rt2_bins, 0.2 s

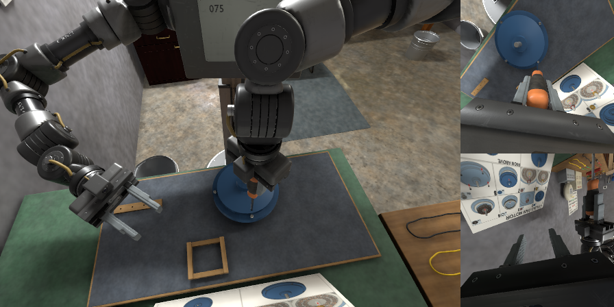R 602 -167 275, 47 88 -6, -88 47 0, 46. L 506 33 245, -1 0 -100, 70 72 -1, 29. Base. Camera 736 9 672, -58 -6 -81, -5 100 -4

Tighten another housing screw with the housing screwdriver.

0 128 128 128 128 128 128 147 130 128 118 128 128 142 255 128 128 128
